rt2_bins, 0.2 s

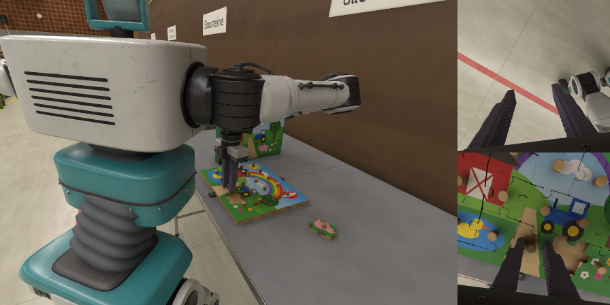R 326 -153 27, 0 0 -100, -60 -80 1, 29. L 313 354 129, 0 0 -100, -12 -99 0, 58. Base. Camera -330 -347 458, 88 27 -40, 31 -95 4

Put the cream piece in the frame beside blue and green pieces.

0 128 127 128 128 128 128 196 128 128 128 128 128 128 140 128 128 128
